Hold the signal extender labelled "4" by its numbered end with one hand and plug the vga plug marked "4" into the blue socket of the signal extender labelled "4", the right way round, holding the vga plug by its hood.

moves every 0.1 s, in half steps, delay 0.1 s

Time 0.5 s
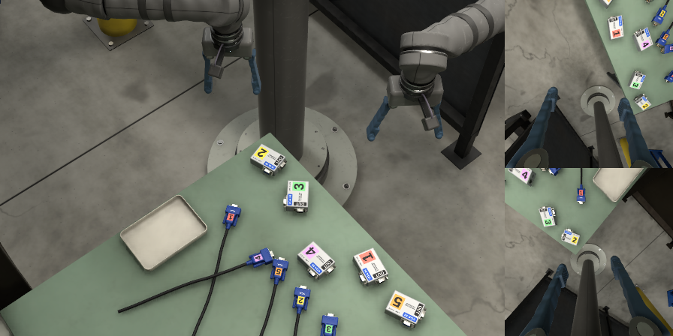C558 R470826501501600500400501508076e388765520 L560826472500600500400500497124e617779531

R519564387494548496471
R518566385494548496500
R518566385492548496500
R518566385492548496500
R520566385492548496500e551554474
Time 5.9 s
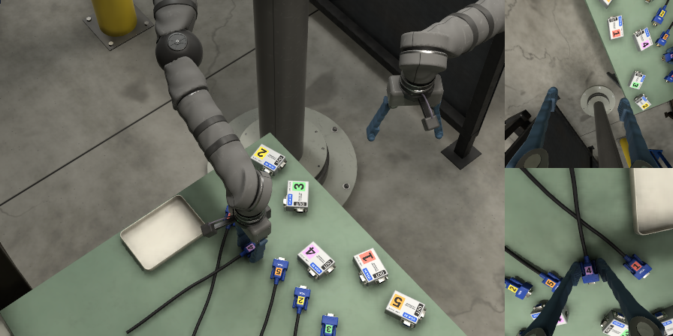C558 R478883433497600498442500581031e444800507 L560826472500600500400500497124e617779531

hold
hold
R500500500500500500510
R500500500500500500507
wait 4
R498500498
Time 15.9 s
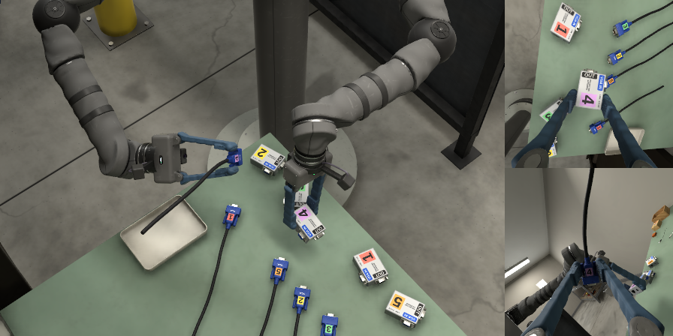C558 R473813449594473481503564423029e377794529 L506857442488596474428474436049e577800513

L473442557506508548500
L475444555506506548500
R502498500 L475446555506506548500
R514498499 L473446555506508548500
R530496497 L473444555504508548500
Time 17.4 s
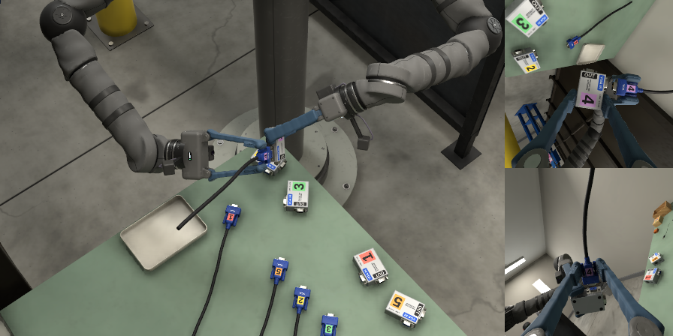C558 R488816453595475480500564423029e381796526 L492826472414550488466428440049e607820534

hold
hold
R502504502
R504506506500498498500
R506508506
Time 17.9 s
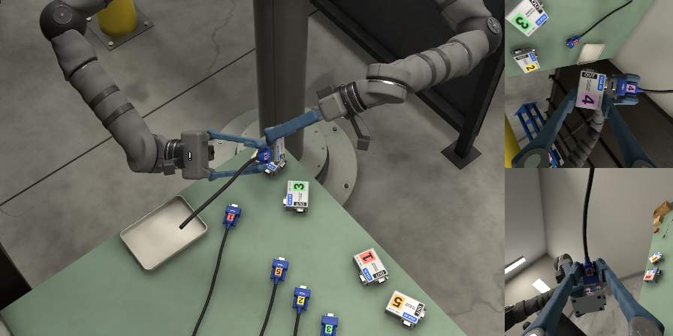C558 R488816453595475480500564423029e381796526 L492826472414550488467428440049e607821534

R506508506
R504508506
R504508508 L500500500500500502500
R504510508
R506512510
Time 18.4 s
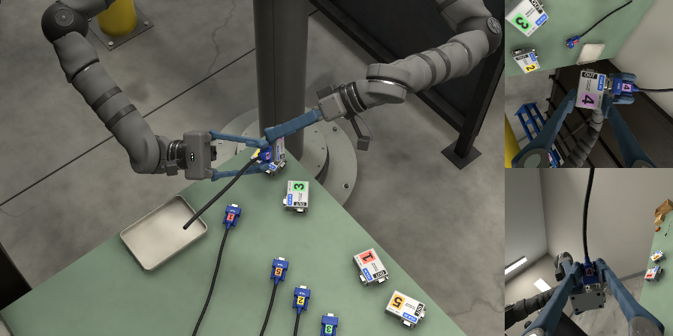C558 R489818454595474481502564423029e381798526 L492826472414550488467428440049e607821534

R507514512e502500498 L500500500498502500500
R509516514500498502500 L500498498496502500500
R511516517 L500496498494502502500
R513518519 L498494496
R513520521500496502500 L498492494494500504500
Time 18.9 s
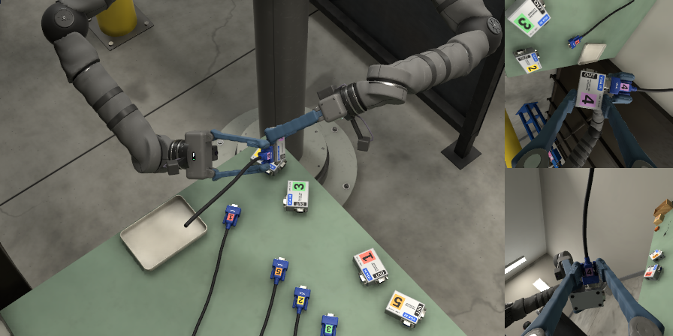C558 R489820455595475480501563423029e381798526 L493828473414550489466428440049e607821535

R513520519 L496492494492500504500
R513518519
hold
hold
hold
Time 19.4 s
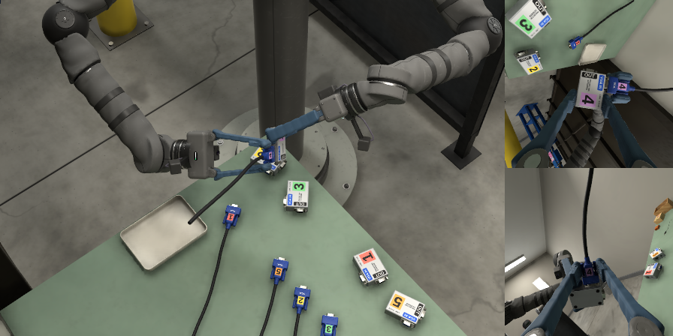C558 R490821457595475481501563422029e381799526 L493828474414550488466427440049e607822535

R508506508
R504502504 L494486490496500502500
R502496500502498500500 L494484490498500502500
R498492496 L496486492500500502500
R498490496 L498490496500500502500
R496490494500500498500 L498492496
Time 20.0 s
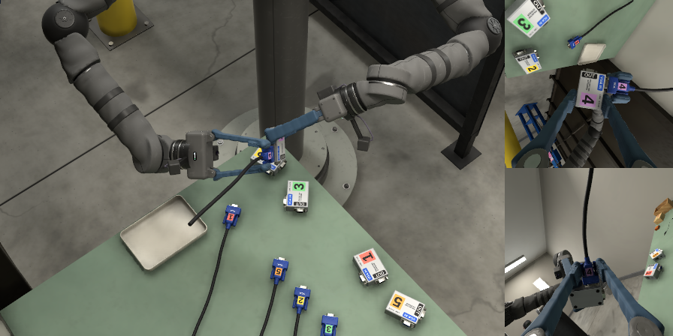C558 R489821456595475481501563423029e381798526 L493828473414550488466428440049e607821535

hold
L500498500500500500500
hold
hold
hold
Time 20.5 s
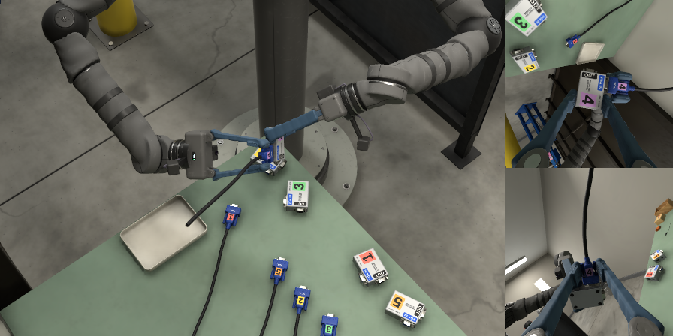C558 R489819455595474481502563423029e381798526 L492826472414549488467427440049e606821534

R500500500
R500500500500500502513
hold
R500500500 L500500500
R500502500500500500500
R500502502
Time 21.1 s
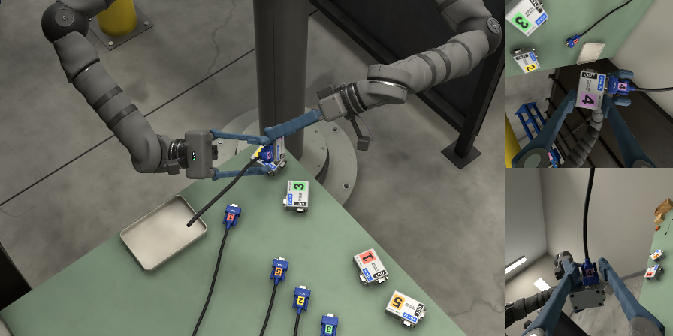C558 R489819455595475481501563423042e381797526 L492826473414549488467427440049e607821534

R490504504
R478506505
R458514506
R444518507 L500502498498500500500
R431522511 L504508492496500494500
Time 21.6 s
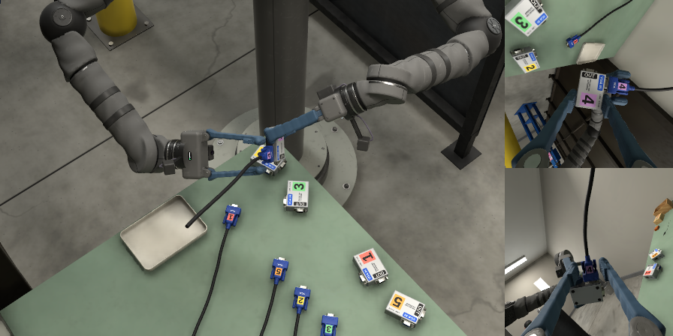C558 R486820456595475481501564423042e380798527 L492826473414549488467427440049e607821534

R425522510 L511518482495498486500
R433520511 L518530469493496476500
R450516508 L524544459492494466500
R472510505 L528550451488492459500
L533552447486492457500
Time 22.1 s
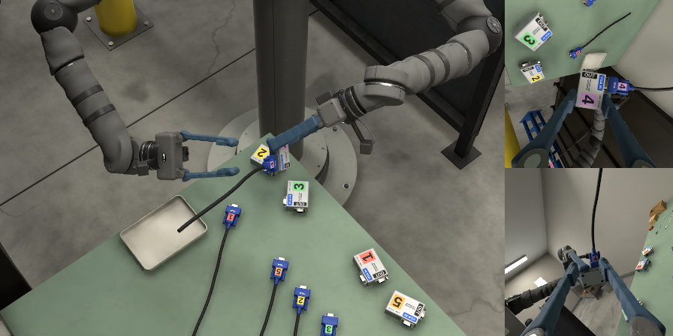C558 R472825458595475481501564423042e374799533 L495831468420559485459430442049e606817532

L533552446486492457500
R500500500 L533552445488492457500
L533552447488492455500
L533552447488492455500
L532554449488492455500
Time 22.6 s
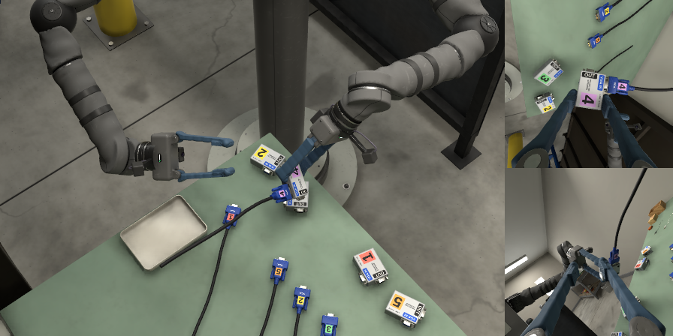C558 R470825458595475481502563423042e373799533 L501841458441577476443439444049e601810525

L532556449488492455500
L530556449488494455500
L530556449490494455500
L530558451490494455500
L530562453492494456500
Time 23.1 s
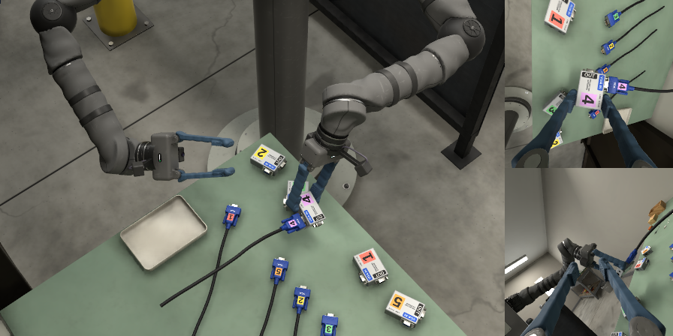C558 R470825458595475481501563423042e373799533 L508855446473590467427458446049e591806519

L528566455494494456500
L526568459496496456500
L522572467500496458500
L517572475504498460500
L509566486506498468500
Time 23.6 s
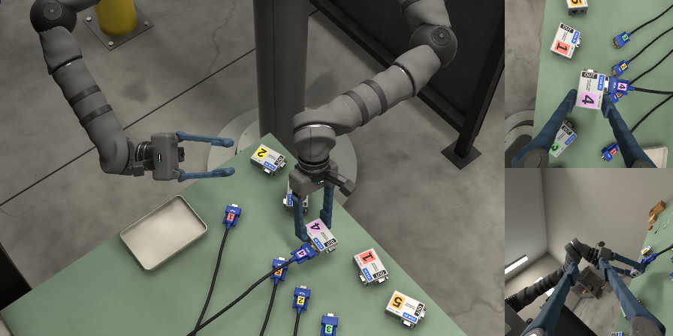C558 R470825458595475481501564423042e373799533 L514869436505593463419482444049e575806514

L504554494507500478500
L500540500507500486500
L500530502506500490500
hold
hold
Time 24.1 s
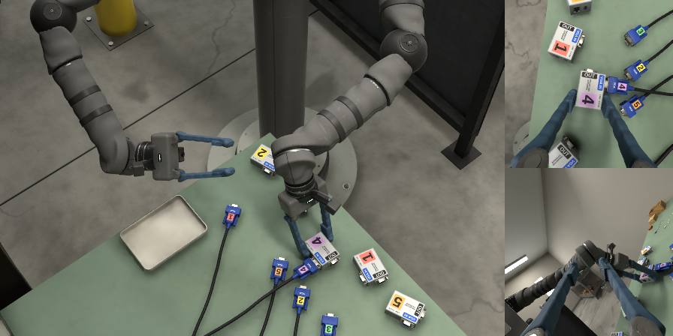C558 R470825458595475481501564423042e374799533 L515880434521593469418499442049e561808513

hold
L500500500
hold
hold
L500500500500500500510
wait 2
L500500500
hold
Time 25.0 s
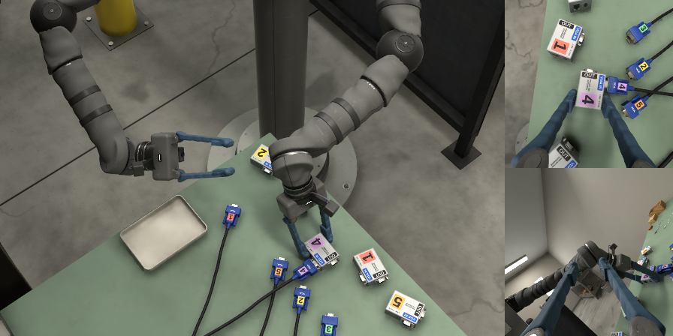C558 R470825458595475481501563423042e373799533 L515881435522593469418500443049e560809513

hold
L500492502
L496476504
L493450512
L489424519
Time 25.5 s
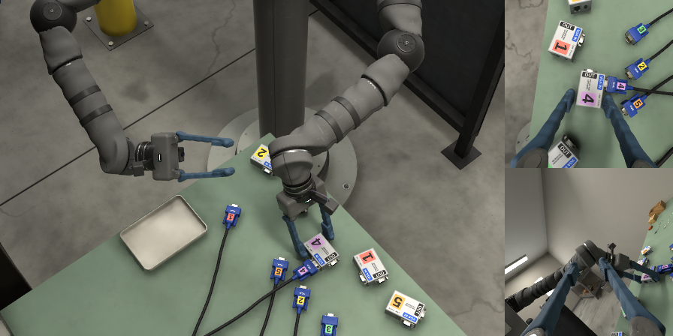C558 R470825458595475481502563423042e373799533 L515879435522593469418500443059e560808513

L487404529
L486394535
L488400535502500498500
L491418530
L493446520
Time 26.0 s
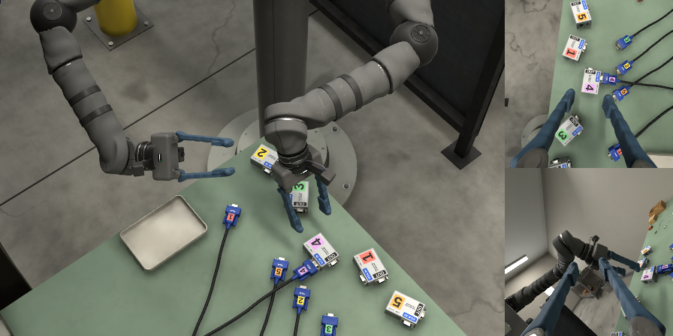C558 R470825458595475481502563423042e374799533 L512859441521592468418499443059e566800511

L496472510
hold
L498498502
hold
hold
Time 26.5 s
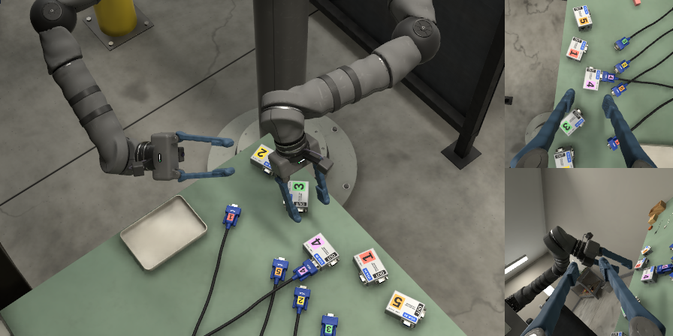C558 R470825458595475481502563423042e373799533 L512854443522593469418500443059e566797510

hold
hold
hold
hold
hold
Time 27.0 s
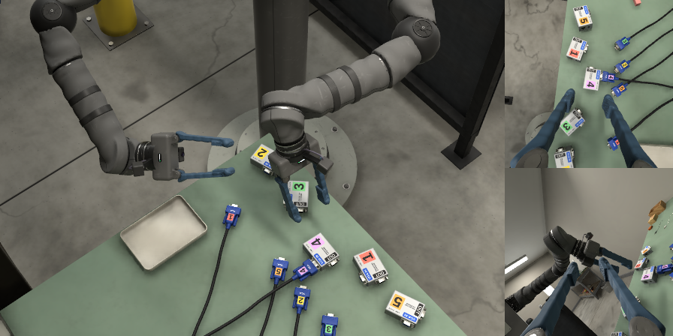C558 R470825458595475481501563423042e373799533 L512854443522593469418501443059e566797510

hold
hold
hold
hold
hold
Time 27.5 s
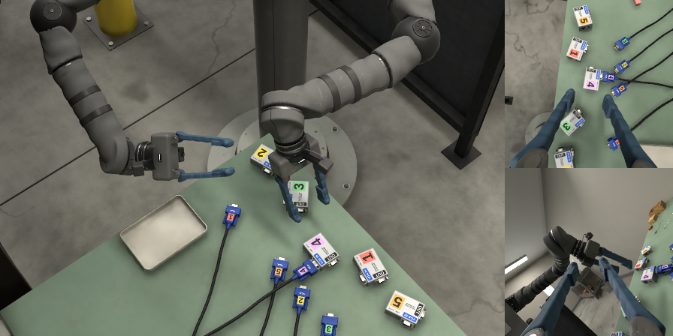C558 R470825458595475481501563423042e373799533 L512854443522593469418501443059e566797510

done
